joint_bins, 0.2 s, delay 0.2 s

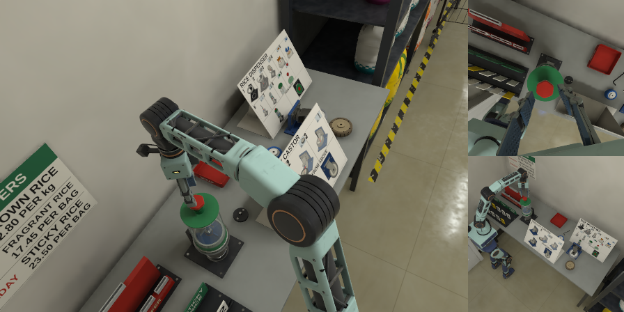R joints 43 23 37 75 -12 87 -45, 512 -147 1269, 0 2 -100, 60 -80 -1, 56. Torso joints 440. Base. Camera 55 163 2046, 41 -47 -78, -84 -52 -13

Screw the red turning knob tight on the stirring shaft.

127 126 125 135 128 122 141 103 128 128 128 128
